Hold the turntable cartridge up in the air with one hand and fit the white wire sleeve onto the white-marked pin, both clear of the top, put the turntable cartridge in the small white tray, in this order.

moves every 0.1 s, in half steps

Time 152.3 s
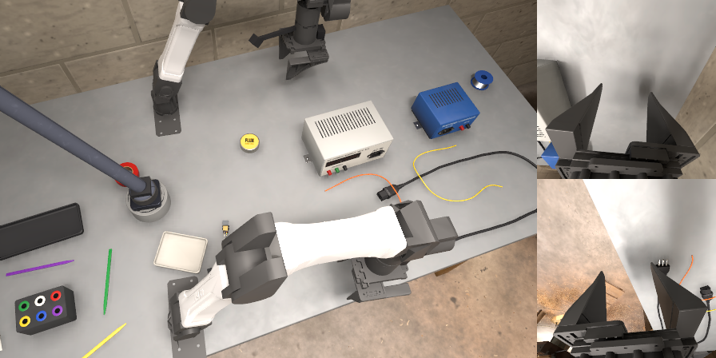C562 R545702299499600502481498598075 L517703443501600498480502598075

hold
R499500498500494500500 L505500488501508502500
R500498494500486500500 L511500467503522503500
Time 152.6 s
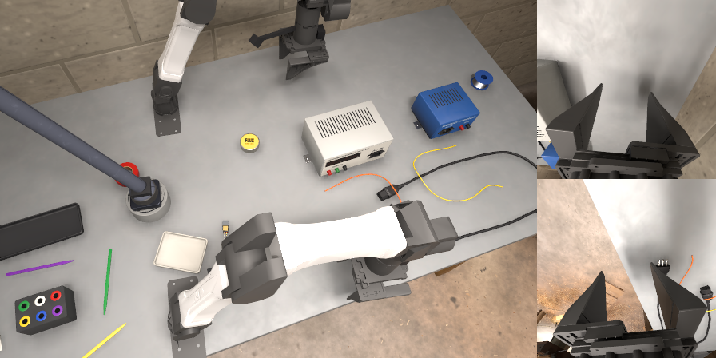C562 R545702299499600502481498598075 L517703442501600498480502598075

R501498489500474500500 L515502443506536505500
R502498487500464500500 L520502416506548505500
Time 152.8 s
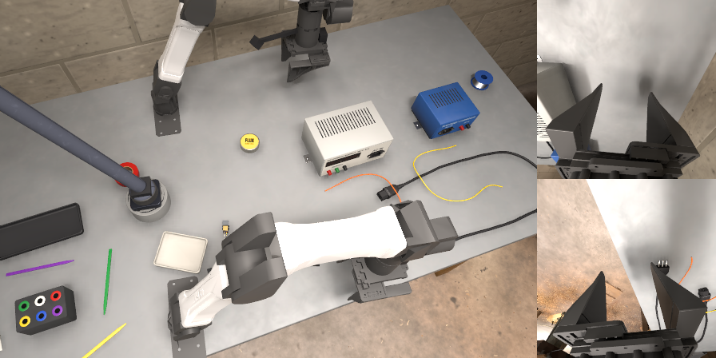C562 R545702299499600502477498597075 L519703438502600499488502599075

R505498484500458500500 L517506402506556505500
R507498483500454500500 L512510400504556507500
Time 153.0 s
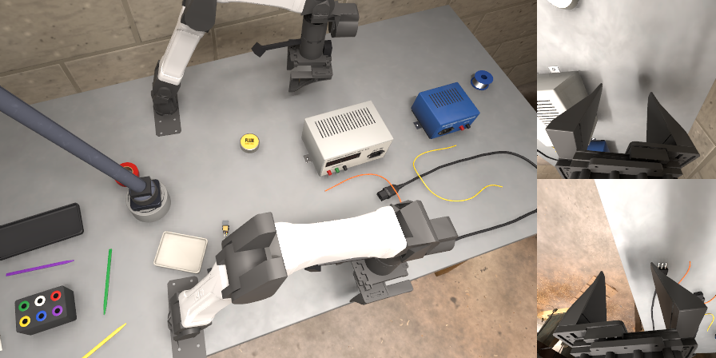C562 R546702298499600502468498595075 L521703429502600499502501600075

R507498483500452500500 L508510401506556506500
R509500482500452500460 L506510400506556506463
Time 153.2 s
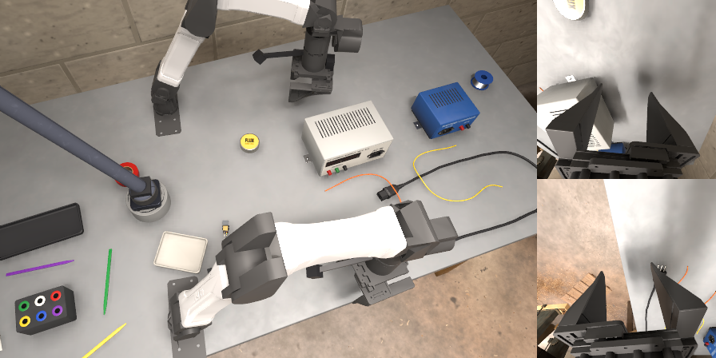C562 R546702297499600502462498592075 L521703423502600498511501599075

R509500482502450499460 L498510396506556505500
R509502482502450499461 L494508395508558504500
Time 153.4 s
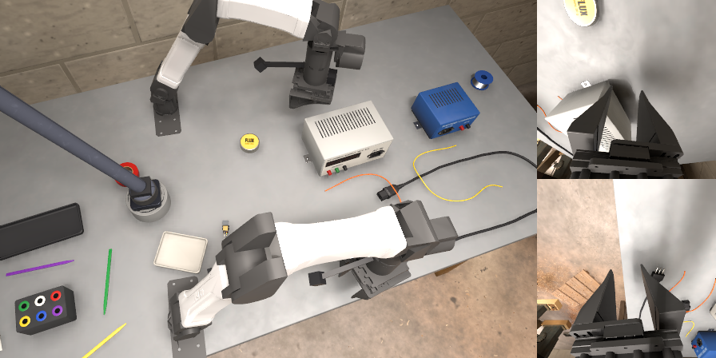C562 R546702296499600502450498587034 L522703412502600498528501596038

R512502484500450500500 L488508395508556504500
R512502486500450500500 L486508395508556504500
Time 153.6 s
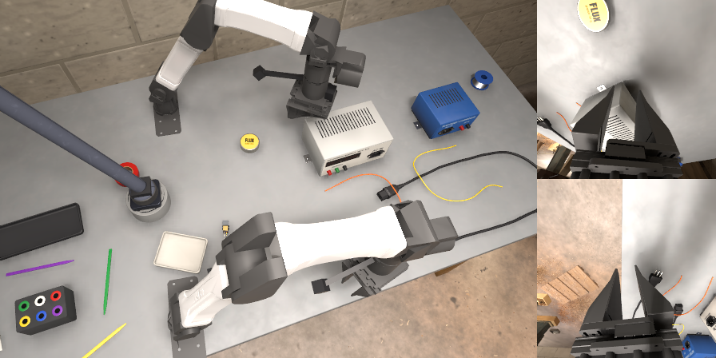C562 R547702295499600502441498581027 L521703403503600498541500591038

R512502486500450500500 L479510395508556504500
R512502486500450500500 L470510398508556504500
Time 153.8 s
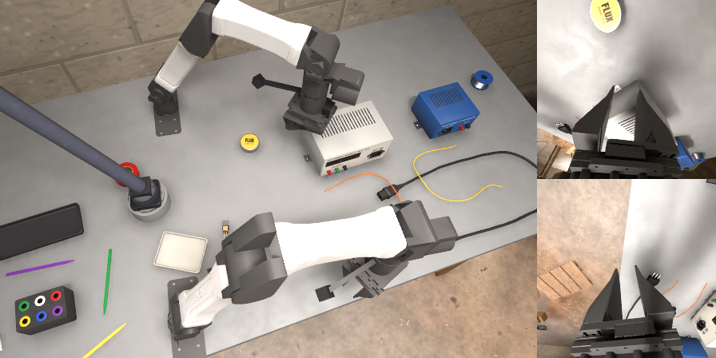C562 R548702294499600502433498574027 L520704394503600498553500585038

R514502485500450500500 L462508401509556503500
R515502487500450500500 L456508403509558503500
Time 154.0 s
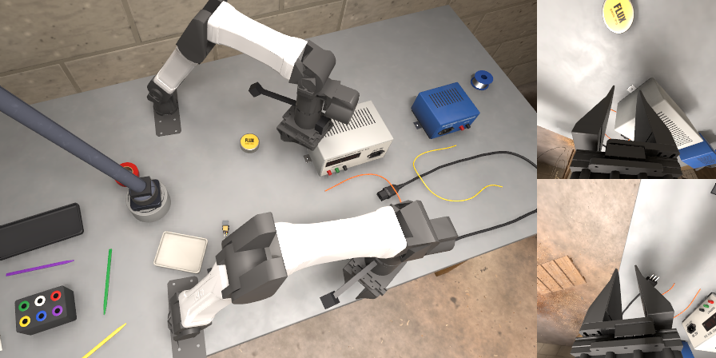C562 R549702293499600501426498567027 L517704386503600498564500577038

R515502487500450500500 L455508403509558503500
R515500489500450500500 L449508405509558503500
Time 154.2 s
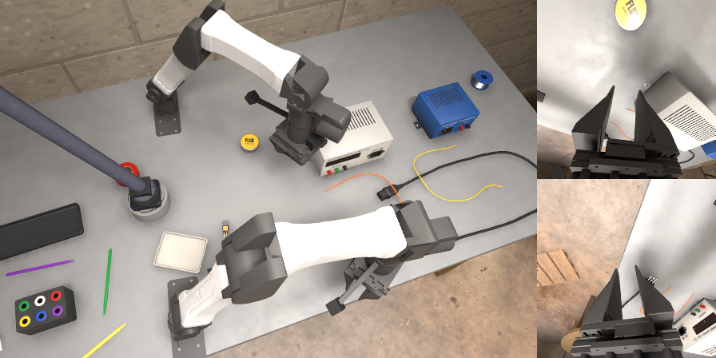C562 R550702293499600501419498559027 L514704377503600498574499567038

R515500489500450500500 L443512407509556501500
R514500491500450500500 L439514408509556501500
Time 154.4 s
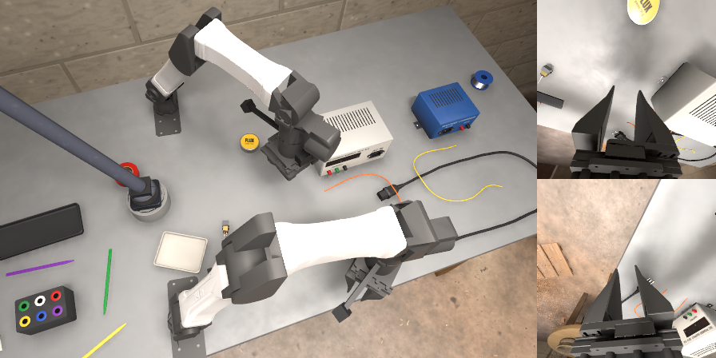C562 R550702292499600501414498551027 L509704369503600498582499557038

R516500491502450499500 L433514408509556501500
R516500491502450499500 L430512407508556499500
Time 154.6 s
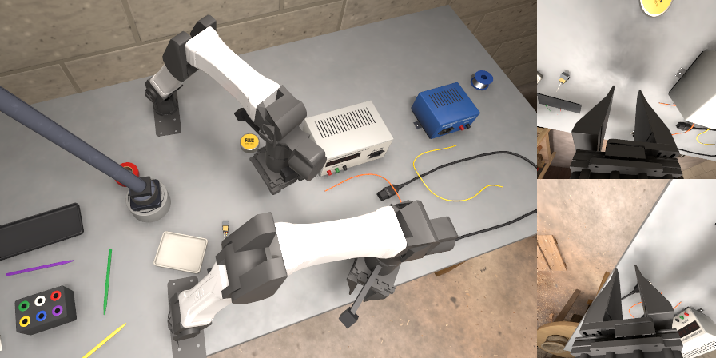C562 R551702291499600501409498541027 L504704361503600498589498545038

R517500493500450500500 L427514410510556499500
R517500493500450500500 L420514414510556499500
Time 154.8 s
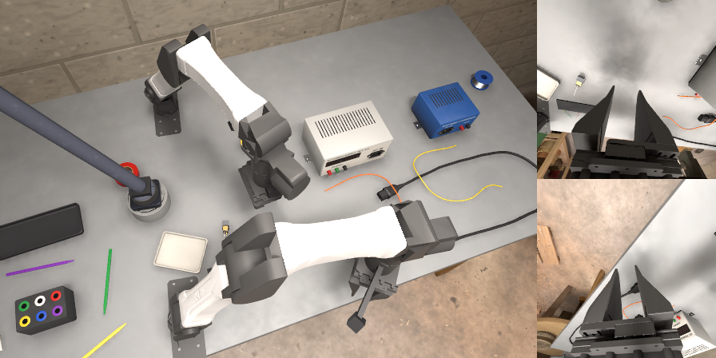C562 R552702291499600502406498534027 L500705355503600497593498536038

R517500495500450500500 L419526417510556499500
R519500494500450500500 L417542417510556499500
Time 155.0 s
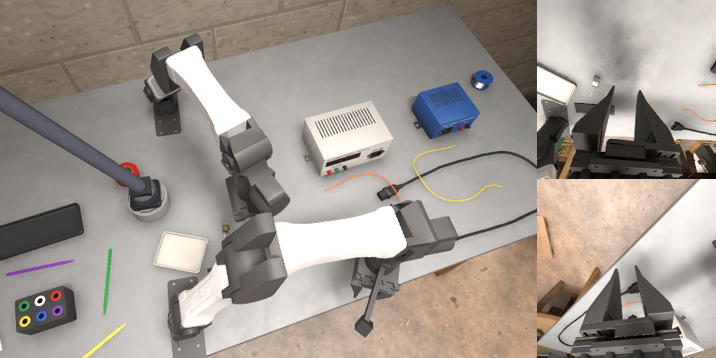C562 R553702291499600502403498524027 L493705348504600497597497523038

R520500496500450500500 L428560433511548501500
R520500496500452500500 L448576454511536503500
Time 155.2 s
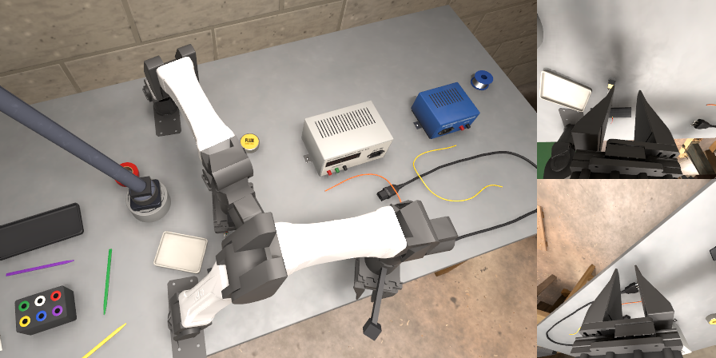C562 R555702291499600501401499514027 L486708342502600499599498510038

R518500498500454500500 L473580473511522501500
R516500499500458500500 L490578488509512501500
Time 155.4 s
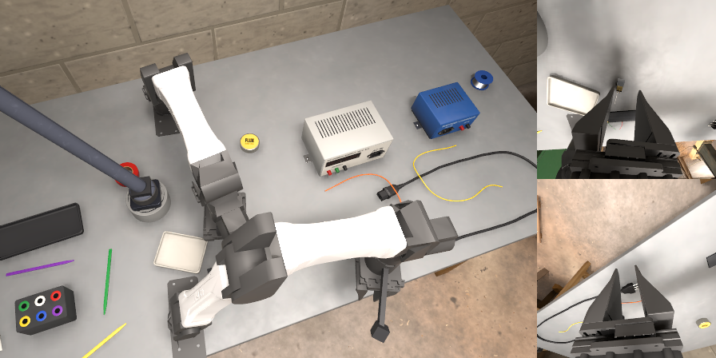C562 R556702290499600501400499504027 L482711339502600500600498503038

R513500500500466500500 L501568497
hold
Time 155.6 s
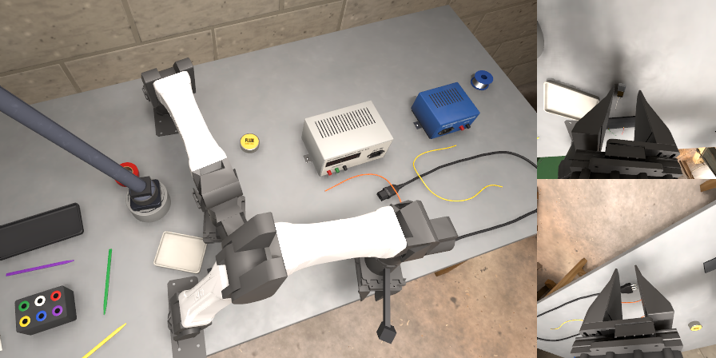C562 R557702290499600501400499495027 L481716340500600503600500502038

L507538496
hold
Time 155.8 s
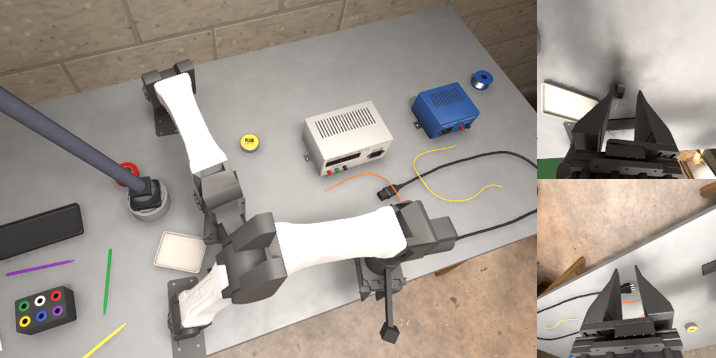C562 R557702291499600501400499492027 L481717339501600502600499502038

hold
R500500500500496500500 L499522490497502499500
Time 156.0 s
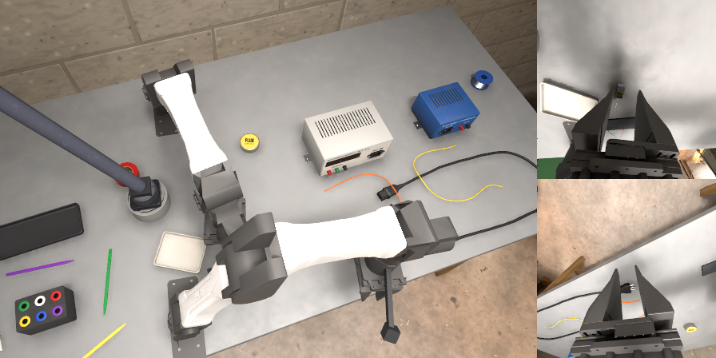C562 R557702291499600501400499491027 L481717339501600502600499502038

L486516477487498500500
L481526473484498501500
